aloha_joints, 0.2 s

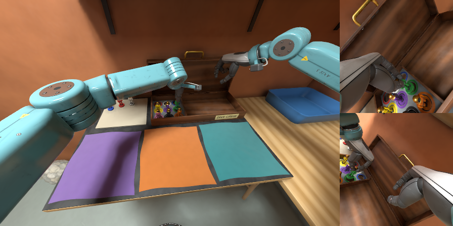R joints 102 56 -74 92 -95 52 -172, 644 -246 199, 26 15 -95, 83 48 30, 11, tips 15 28 124, 16 65 125, 7 44 74. L joints 102 -1 -88 64 53 -69 61, 651 -71 90, 9 -1 -100, -98 18 -9, 5, tips 15 -34 124, 21 -50 125, 4 -57 125. Torso joints 227. Base. Head -3 43. Camera 185 -4 426, 73 -4 -68, -5 -100 0
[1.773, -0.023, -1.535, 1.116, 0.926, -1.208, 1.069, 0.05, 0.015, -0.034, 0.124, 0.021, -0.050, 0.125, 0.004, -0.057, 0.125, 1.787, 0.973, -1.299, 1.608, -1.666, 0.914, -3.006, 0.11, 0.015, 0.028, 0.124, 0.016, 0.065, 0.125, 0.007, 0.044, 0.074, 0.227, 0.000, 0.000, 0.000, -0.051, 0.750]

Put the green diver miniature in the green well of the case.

[1.762, -0.023, -1.539, 1.117, 0.915, -1.200, 1.075, 0.00, 0.014, -0.041, 0.122, 0.020, -0.048, 0.124, 0.005, -0.052, 0.122, 1.787, 0.973, -1.300, 1.608, -1.666, 0.914, -3.006, 0.11, 0.015, 0.028, 0.124, 0.015, 0.064, 0.125, 0.007, 0.044, 0.073, 0.227, 0.000, 0.000, 0.000, -0.051, 0.747]
